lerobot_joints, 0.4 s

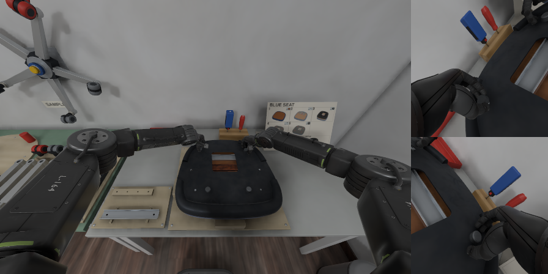R joints 74 43 -93 76 65 -37 27, 645 -221 890, 3 1 -100, 95 31 3, 37, tips 13 14 104, 20 64 105, 5 64 106, -8 34 56, -18 32 50. L joints 84 18 -108 73 55 -42 59, 643 28 904, 3 -1 -100, -95 30 -4, 14, tips 13 -25 104, 21 -50 105, 7 -53 106, -9 -36 47, -18 -35 43. Torso joints 763. Base. Head 0 42. Camera 137 -1 1440, 74 0 -67, 0 -100 0
{"right_j1.pos": 73.9, "right_j2.pos": 43.0, "right_j3.pos": -93.5, "right_j4.pos": 76.0, "right_j5.pos": 64.6, "right_j6.pos": -36.8, "right_j7.pos": 26.6, "right_grip.pos": 46, "right_thumb_x.pos": 12.5, "right_thumb_y.pos": 14.2, "right_thumb_z.pos": 104.4, "right_index_x.pos": 19.9, "right_index_y.pos": 63.9, "right_index_z.pos": 105.2, "right_middle_x.pos": 5.2, "right_middle_y.pos": 64.2, "right_middle_z.pos": 105.5, "right_ring_x.pos": -8.5, "right_ring_y.pos": 33.6, "right_ring_z.pos": 55.6, "right_little_x.pos": -17.6, "right_little_y.pos": 32.3, "right_little_z.pos": 49.6, "left_j1.pos": 84.0, "left_j2.pos": 18.1, "left_j3.pos": -108.3, "left_j4.pos": 72.6, "left_j5.pos": 55.2, "left_j6.pos": -42.0, "left_j7.pos": 58.7, "left_grip.pos": 17, "left_thumb_x.pos": 12.8, "left_thumb_y.pos": -25.3, "left_thumb_z.pos": 104.1, "left_index_x.pos": 20.9, "left_index_y.pos": -50.2, "left_index_z.pos": 104.8, "left_middle_x.pos": 6.5, "left_middle_y.pos": -52.9, "left_middle_z.pos": 105.7, "left_ring_x.pos": -8.8, "left_ring_y.pos": -35.7, "left_ring_z.pos": 47.1, "left_little_x.pos": -18.3, "left_little_y.pos": -35.0, "left_little_z.pos": 42.5, "t1.pos": 763.0, "forward.pos": 0.0, "left.pos": 0.0, "turn_left.pos": 0.0, "pan.pos": -0.1, "tilt.pos": 41.9}

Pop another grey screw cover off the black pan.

{"right_j1.pos": 73.6, "right_j2.pos": 43.1, "right_j3.pos": -93.5, "right_j4.pos": 75.8, "right_j5.pos": 64.4, "right_j6.pos": -36.3, "right_j7.pos": 26.5, "right_grip.pos": 46, "right_thumb_x.pos": 12.8, "right_thumb_y.pos": 14.1, "right_thumb_z.pos": 104.7, "right_index_x.pos": 19.8, "right_index_y.pos": 63.6, "right_index_z.pos": 105.2, "right_middle_x.pos": 5.3, "right_middle_y.pos": 63.9, "right_middle_z.pos": 105.5, "right_ring_x.pos": -8.5, "right_ring_y.pos": 33.5, "right_ring_z.pos": 55.6, "right_little_x.pos": -18.1, "right_little_y.pos": 32.3, "right_little_z.pos": 48.9, "left_j1.pos": 83.0, "left_j2.pos": 12.0, "left_j3.pos": -107.2, "left_j4.pos": 64.7, "left_j5.pos": 58.1, "left_j6.pos": -41.9, "left_j7.pos": 55.5, "left_grip.pos": 1, "left_thumb_x.pos": 14.9, "left_thumb_y.pos": -41.6, "left_thumb_z.pos": 99.0, "left_index_x.pos": 18.6, "left_index_y.pos": -43.4, "left_index_z.pos": 102.9, "left_middle_x.pos": 5.0, "left_middle_y.pos": -41.9, "left_middle_z.pos": 100.7, "left_ring_x.pos": -9.1, "left_ring_y.pos": -35.7, "left_ring_z.pos": 47.1, "left_little_x.pos": -18.0, "left_little_y.pos": -35.1, "left_little_z.pos": 42.2, "t1.pos": 762.8, "forward.pos": 0.1, "left.pos": 0.1, "turn_left.pos": 0.0, "pan.pos": 0.0, "tilt.pos": 42.0}
